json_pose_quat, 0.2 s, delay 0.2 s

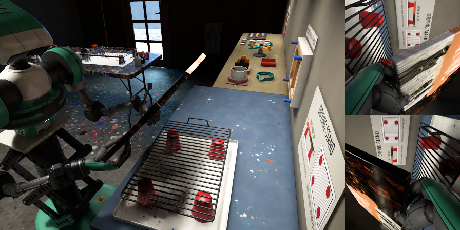R 541 -101 1037, 25 84 48, 90 -2 -44, 11, tips 16 35 123, 21 63 125, 5 59 125, -12 55 121, -27 57 109. L 545 94 1035, 22 -85 48, -90 2 44, 11, tips 15 -37 124, 21 -65 125, 4 -61 125, -13 -57 121, -27 -59 109. Base. Camera 915 -580 1480, -32 79 -52, 94 34 -5
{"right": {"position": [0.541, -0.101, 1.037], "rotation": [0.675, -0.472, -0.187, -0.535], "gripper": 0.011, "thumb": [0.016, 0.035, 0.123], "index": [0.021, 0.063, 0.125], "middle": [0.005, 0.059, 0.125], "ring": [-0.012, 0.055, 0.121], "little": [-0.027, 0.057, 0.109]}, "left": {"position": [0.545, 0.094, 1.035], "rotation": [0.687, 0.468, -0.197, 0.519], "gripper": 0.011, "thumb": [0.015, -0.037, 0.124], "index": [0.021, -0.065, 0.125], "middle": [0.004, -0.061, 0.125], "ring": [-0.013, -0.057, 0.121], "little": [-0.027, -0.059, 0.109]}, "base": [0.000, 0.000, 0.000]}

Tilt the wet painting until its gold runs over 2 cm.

{"right": {"position": [0.541, -0.101, 1.038], "rotation": [0.675, -0.471, -0.189, -0.536], "gripper": 0.000, "thumb": [0.013, 0.065, 0.109], "index": [0.020, 0.041, 0.116], "middle": [0.005, 0.049, 0.121]}, "left": {"position": [0.545, 0.094, 1.036], "rotation": [0.687, 0.467, -0.198, 0.521], "gripper": 0.001, "thumb": [0.012, -0.066, 0.110], "index": [0.020, -0.042, 0.116], "middle": [0.004, -0.051, 0.121]}}
